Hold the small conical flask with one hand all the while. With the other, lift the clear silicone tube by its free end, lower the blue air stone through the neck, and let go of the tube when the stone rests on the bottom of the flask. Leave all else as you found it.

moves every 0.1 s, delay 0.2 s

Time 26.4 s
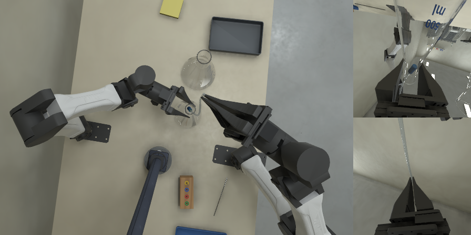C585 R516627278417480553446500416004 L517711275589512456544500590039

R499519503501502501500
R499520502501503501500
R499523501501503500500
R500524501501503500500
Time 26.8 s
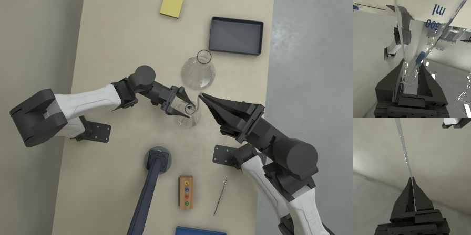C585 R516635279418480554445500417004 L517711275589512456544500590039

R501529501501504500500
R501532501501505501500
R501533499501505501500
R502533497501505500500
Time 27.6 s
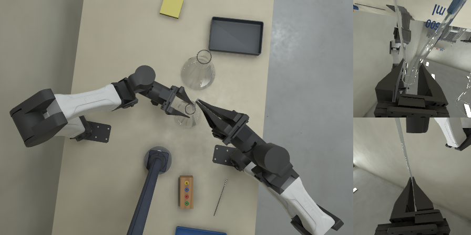C585 R517660278424480562436500423004 L517711275589512456544500590039

R526511493500503500500
R525510493499502500500
R520509494
R513510494
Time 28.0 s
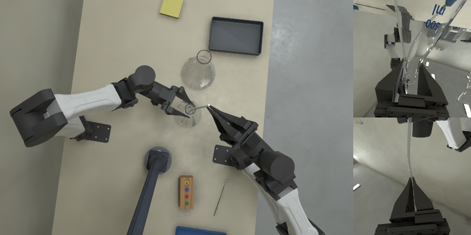C585 R526664276427477565433501426004 L517711275589512456544500590039

R506508495
R501505497
hold
R499500498500499499500
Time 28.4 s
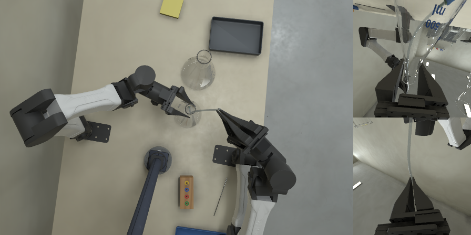C585 R531667274428479566432500426004 L517711275589512456544500590039

hold
hold
hold
R498500497500499500520
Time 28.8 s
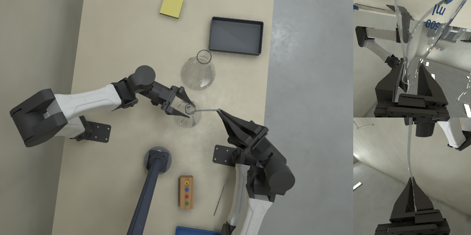C585 R531667274428479566432500427004 L517711275589512456544500590039

hold
hold
R499501498
R500501498500499498516
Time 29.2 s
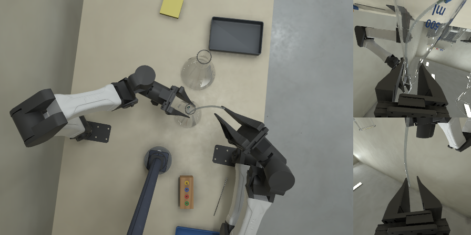C585 R531667274428478566432499427024 L517711275589512456544500590039

R499498498
R499493498500499499500
R499482499
R500472499
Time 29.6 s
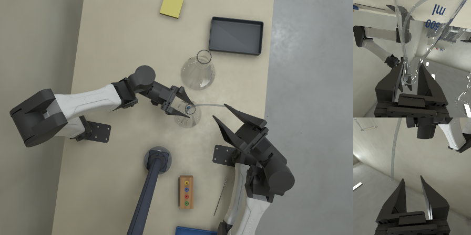C585 R531666274428479566432500426040 L517711275589512456544500590039

R500463500
R499460499
R499462500
R500470501 L500501500499500501523
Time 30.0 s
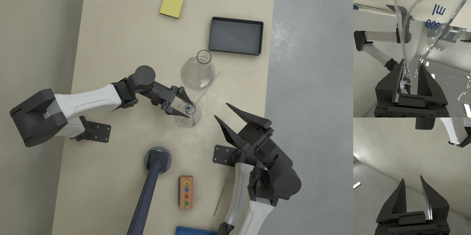C585 R531655274428479566433500426040 L517711275589512456544500590039

R500483501
L500500499500500500500
hold
L500500500500500501513
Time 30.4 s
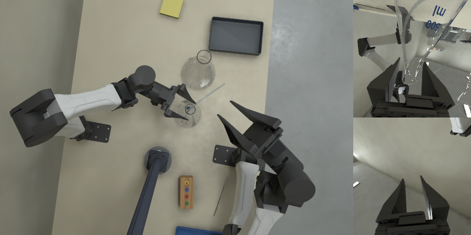C585 R531645274427479565433500426040 L517711275589512456544500590062

L497500502501500503500
L494498505503499505500
L490495506505500508500
L486493508507500511500
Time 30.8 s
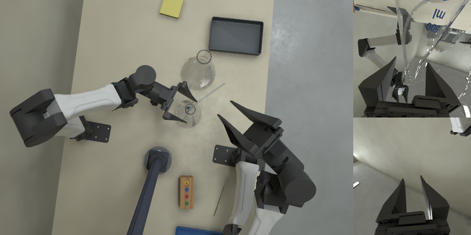C585 R531645274427479565433500426040 L516712275589515456544501590075

L483492510508499513500
L481492510508499515500
L479493511508500515500
L480493511508500515500
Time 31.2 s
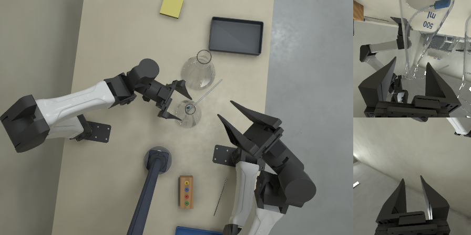C585 R531645274427479565433500426040 L512710277586530458544501590075

L481493510508500513500
L483492509507500512500
L487494508505500509500
L491496506504500507500
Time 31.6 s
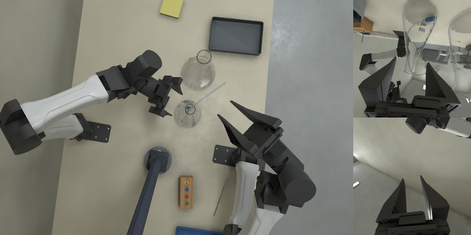C585 R531645274427479565433500426040 L504708281577552462544501590075

L495499504
L498500503501499502500
hold
hold
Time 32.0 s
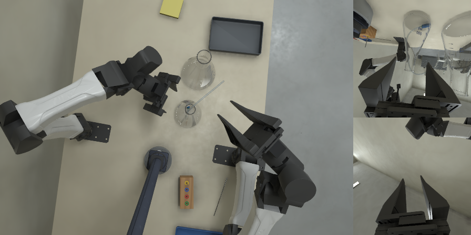C585 R531645274427479565433500426040 L499707283571561465544500590075

hold
hold
hold
hold
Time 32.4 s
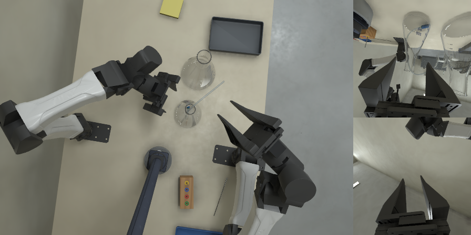C585 R531645274427479565433500426040 L499707283571561465544501590075

hold
hold
hold
hold
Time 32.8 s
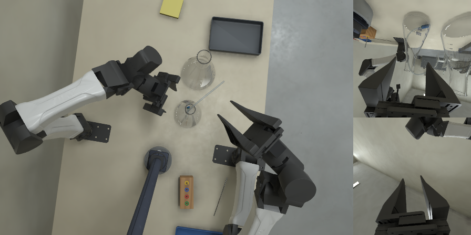C585 R531645274427479565433500426040 L499707283571561465544501590075

hold
hold
hold
hold
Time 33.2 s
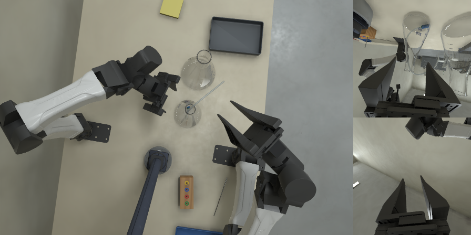C585 R531645274427479565433500426040 L499707283571561465544501590075

done
